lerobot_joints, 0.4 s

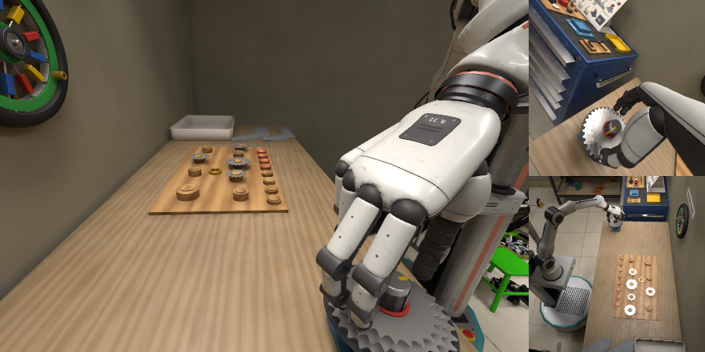R joints -60 30 83 -42 44 40, 470 609 114, 0 0 -100, 88 48 0, 94, tips 22 9 176, 34 124 178, 9 124 178, -14 56 93, -30 55 83. Torso joints 476. Base. Camera 611 808 319, 1 -92 -39, -100 -3 3
{"j1.pos": -60.1, "j2.pos": 30.2, "j3.pos": 83.1, "j4.pos": -42.4, "j5.pos": 44.1, "j6.pos": 40.1, "grip.pos": 69, "thumb_x.pos": 21.7, "thumb_y.pos": 8.9, "thumb_z.pos": 176.1, "index_x.pos": 33.9, "index_y.pos": 124.2, "index_z.pos": 178.1, "middle_x.pos": 9.2, "middle_y.pos": 124.1, "middle_z.pos": 177.7, "ring_x.pos": -13.9, "ring_y.pos": 56.3, "ring_z.pos": 92.7, "little_x.pos": -30.1, "little_y.pos": 54.8, "little_z.pos": 83.0, "t1.pos": 476.0, "forward.pos": 0.0, "left.pos": 0.0, "turn_left.pos": 0.0}

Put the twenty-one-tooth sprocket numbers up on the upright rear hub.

{"j1.pos": -58.2, "j2.pos": 25.9, "j3.pos": 83.7, "j4.pos": -39.8, "j5.pos": 47.0, "j6.pos": 33.9, "grip.pos": 69, "thumb_x.pos": 21.8, "thumb_y.pos": 8.9, "thumb_z.pos": 176.1, "index_x.pos": 33.8, "index_y.pos": 124.4, "index_z.pos": 177.8, "middle_x.pos": 9.2, "middle_y.pos": 124.2, "middle_z.pos": 177.6, "ring_x.pos": -13.9, "ring_y.pos": 57.4, "ring_z.pos": 94.1, "little_x.pos": -30.3, "little_y.pos": 55.5, "little_z.pos": 84.6, "t1.pos": 476.0, "forward.pos": 0.0, "left.pos": 0.0, "turn_left.pos": 0.0}
